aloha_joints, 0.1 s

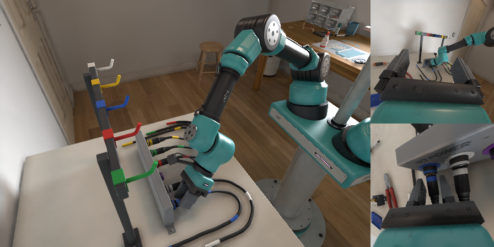R joints -23 63 74 102 -13 92, 751 145 60, 66 29 -69, 6 -94 -34, 32. L joints 56 3 135 96 93 24, 347 406 339, 85 -46 28, -47 -88 0, 94. Camera 864 480 665, -25 -72 -65, -94 33 1
[0.979, 0.050, 2.357, 1.668, 1.621, 0.423, 1.00, -0.404, 1.108, 1.293, 1.781, -0.231, 1.610, 0.35]

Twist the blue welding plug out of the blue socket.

[0.979, 0.050, 2.357, 1.668, 1.621, 0.423, 1.00, -0.404, 1.108, 1.293, 1.781, -0.232, 1.609, 0.00]
